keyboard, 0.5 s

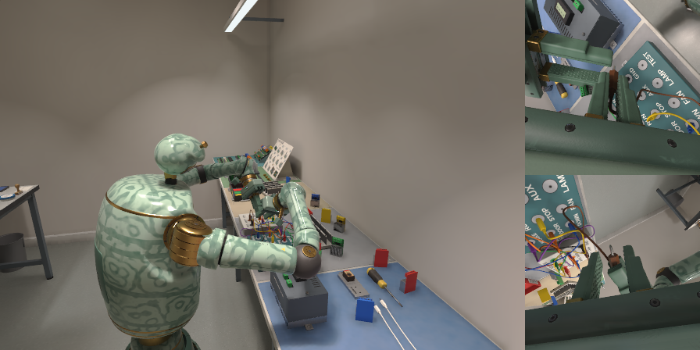R -6 504 1140, -54 64 56, -84 -36 -40, 27. L -18 496 1168, 30 76 -57, -53 63 57, 10. Base. Camera 730, 0 28 96, 100 1 0

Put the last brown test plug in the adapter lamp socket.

R> d65 r70 s47 k12 e18 j2 L> d19 f85 w15 i36 e3 l1 x10
